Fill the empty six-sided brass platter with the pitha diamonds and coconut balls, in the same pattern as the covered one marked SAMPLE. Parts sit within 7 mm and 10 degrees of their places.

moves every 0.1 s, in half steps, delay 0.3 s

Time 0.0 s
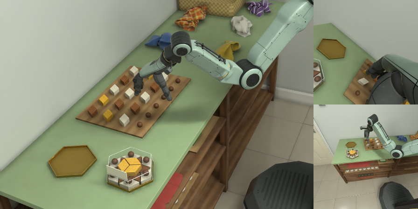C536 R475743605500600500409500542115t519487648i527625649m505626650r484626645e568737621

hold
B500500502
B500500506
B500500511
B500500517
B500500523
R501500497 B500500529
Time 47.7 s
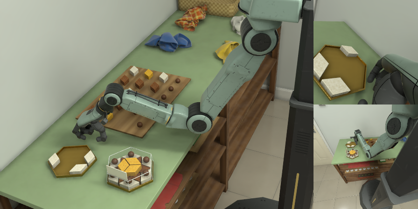C536 R408790601500600500403500524028t522524629i522589630m508552589r487549580e518763588

R534498597500478500500
R534498597500478500500
R534500597502480499500
R534500597502480499500
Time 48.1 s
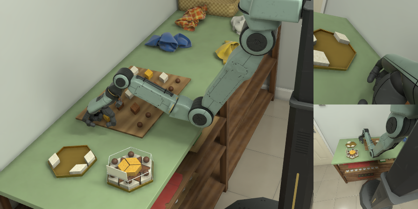C536 R416790623500600500400500507028t522524629i522589630m508552589r487549580e522764598

R535500595499478498500
R534498597499478498500
R534500597500478500500
R534500597500478500500
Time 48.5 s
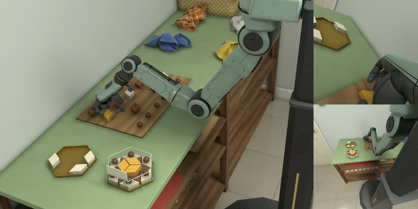C536 R424790645500600500401500490028t522524629i522589630m508552589r487549580e523762610

R534498597500478500500
R534498597500478500500
R535498595502478499500
R530498586502478499500
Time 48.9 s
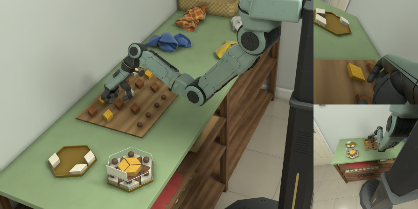C536 R430790664500600500403500475028t522524629i522589630m508552589r487549580e522756623

R526498573500480500500
R520498553500484500500
R513500536502488499500
R505500518502492499500
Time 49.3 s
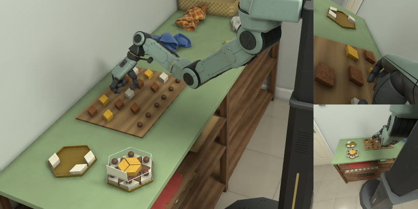C536 R438790687500600500410500456028t522524629i522589630m508552589r487549580e520745639

R502498504
hold
R500500500
hold
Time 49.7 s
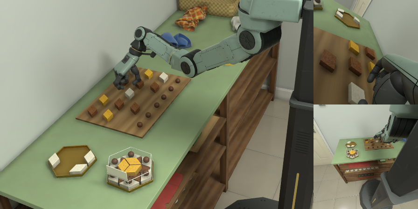C536 R441790693500600500414500449028t522524629i522589630m508552589r487549580e518736647

R500502500
R499516498
R497530495
R498540496
R500540500
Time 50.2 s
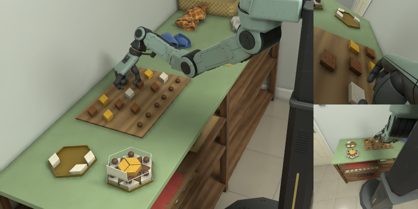C536 R441790693500600500414500449028t522524629i522589630m508552589r487549580e519736647

R500530500
R498518501
R500508500
R500502500
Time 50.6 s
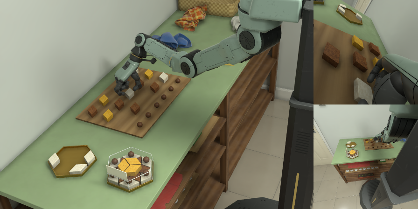C536 R441798693500600500414500449028t522524629i522589630m508552589r487549580e518736647

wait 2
Rt500504500i500497500
Rt500505500i501495500
Rt500505500
Ri501495501
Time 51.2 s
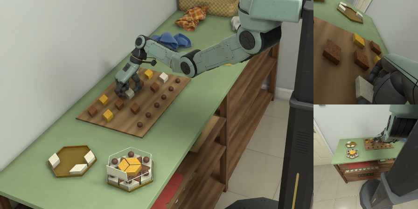C536 R441800693500600500414500449028t522524629i522589630m508552589r487549580e518736647

Rt500498500i499500500
Rt500500499i500498499m500500499r500500499
Rt500503498i500497498m500500496r500500496
Rt500503499
R501496502t500504499i500496499m500500496r500500496
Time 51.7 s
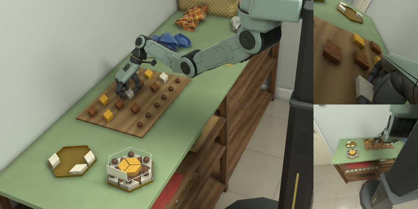C536 R441800693500600500414500449021t522528629i523583631m508552589r487549580e518736647

R501488502i501495499m500500496r500500497
R500476500m500500496r500500497
R499466498m500500496r500501497
R493462488500504500500m500500496r500501497
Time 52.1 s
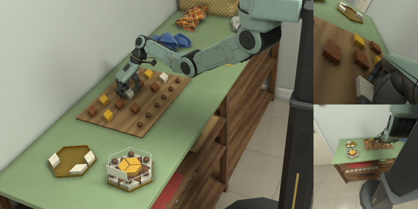C536 R441800693500600500414500449020t522529628i523583630m508552585r487549576e518736647

R480464468500512500500m500500496r500501497
R462472443500518500500
R449480423500522500500m500501498r500501498
R443488415499526498500
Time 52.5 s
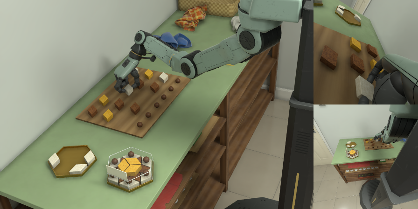C536 R440793692500600500413500450018t523530628i523582630m508553579r487550571e519738645

R442494413498528501500t500503500i500495499m500501499r500501498
R442498413498526501500
R443500411500526500500
R441500411501526502500
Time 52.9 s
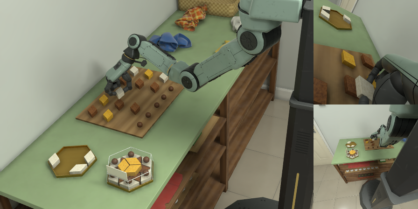C536 R431789679500600501407500463017t523531628i523581630m508553576r487551569e517747634

R441500411501526502500
R441500411500526500500t500504499i501495499
R443500411500526500500
R443500411501526502500
